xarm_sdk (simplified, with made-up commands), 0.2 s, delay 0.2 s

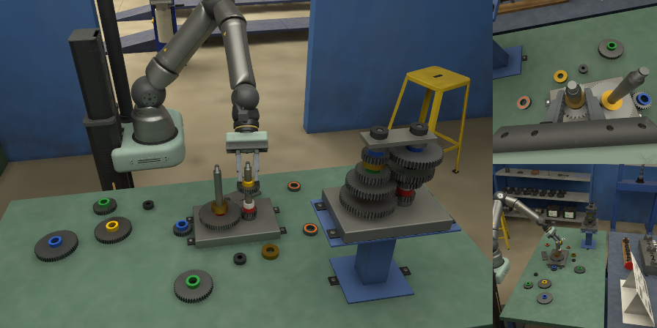R 305 -473 161, -9 -70 -70, -99 13 0, 30. Base. Camera 170 -1362 797, 12 83 -55, 99 -16 -2
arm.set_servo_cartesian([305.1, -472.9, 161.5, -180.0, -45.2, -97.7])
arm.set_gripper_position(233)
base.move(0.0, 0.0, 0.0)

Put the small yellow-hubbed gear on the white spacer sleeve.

arm.set_servo_cartesian([305.1, -472.0, 116.9, -179.9, -45.2, -97.7])
arm.set_gripper_position(11)
base.move(0.1, 0.0, 0.0)
